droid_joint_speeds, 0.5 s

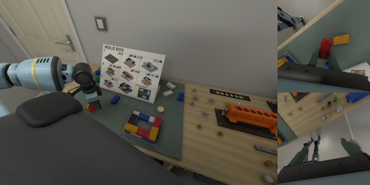R joints 129 68 -87 119 -71 106 -126, 368 -330 332, 0 0 -100, 0 -100 0, 110. L joints 87 91 -87 126 81 -77 4, 315 436 94, 0 0 -100, 52 85 0, 30. Torso joints 481. Base. Head 33 45. Camera 128 44 566, 59 38 -71, 54 -84 0

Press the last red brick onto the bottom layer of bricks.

[0.01, 0.00, 0.01, 0.00, 0.00, 0.01, 0.00, 0.00, 0.20, -0.72, -0.10, -0.08, -0.05, -0.19, -0.20, 1.00, -0.002, 0.000, 0.000, 0.000, 0.00, 0.00]
